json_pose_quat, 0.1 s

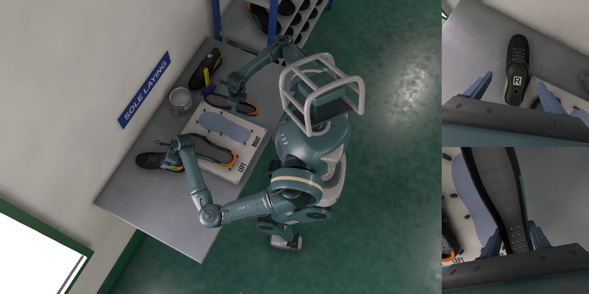R 365 -225 94, 1 -2 -100, -16 -99 2, 52. L 593 101 138, 49 -1 -87, -3 -100 -1, 91. Base. Camera 110 713 1715, 15 -40 -90, -97 -24 -6
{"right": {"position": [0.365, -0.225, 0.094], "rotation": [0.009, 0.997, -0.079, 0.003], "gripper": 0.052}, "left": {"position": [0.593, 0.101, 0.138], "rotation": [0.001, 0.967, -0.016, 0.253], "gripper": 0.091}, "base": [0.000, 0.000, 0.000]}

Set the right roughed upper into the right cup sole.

{"right": {"position": [0.364, -0.219, 0.096], "rotation": [0.010, 0.991, -0.134, 0.002], "gripper": 0.044}}
